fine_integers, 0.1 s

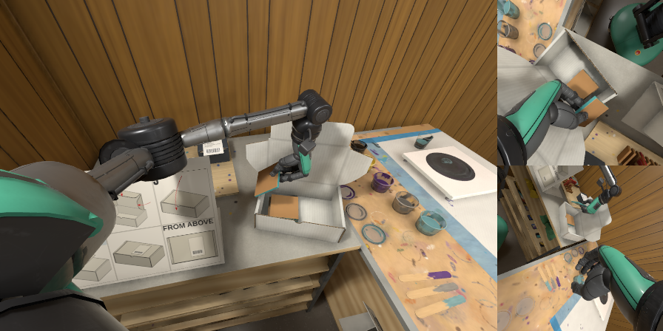R 384 -318 293, 24 -8 -97, 35 94 1, 25, tips 15 27 124, 21 67 125, 4 66 125, -13 67 122, -27 69 109. L 507 188 168, -16 69 -71, -20 68 71, 3, tips 16 -36 125, 22 -55 126, 4 -54 125, -13 -50 121, -28 -49 109. Base. Head 29 40. Camera 93 41 602, 64 37 -67, 48 -88 -2
38374,-31783,29276,5170,28410,-507,2526,1477,2657,12394,2107,6722,12546,387,6643,12483,-1308,6706,12165,-2739,6930,10928,50701,18755,16769,3895,-28095,-11676,295,1598,-3623,12463,2154,-5454,12645,410,-5381,12533,-1313,-5012,12140,-2756,-4948,10932,0,0,0,5038,7018

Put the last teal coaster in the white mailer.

38355,-31794,29276,5170,28411,-487,2520,1461,2657,12394,2179,6791,12520,389,6649,12480,-1306,6712,12163,-2733,6948,10929,52050,14848,14410,3965,-27509,-12101,0,1492,-5528,11763,2015,-4119,12128,444,-5194,12407,-1187,-4617,11964,-2800,-4997,10928,-6,0,-1,5036,7018
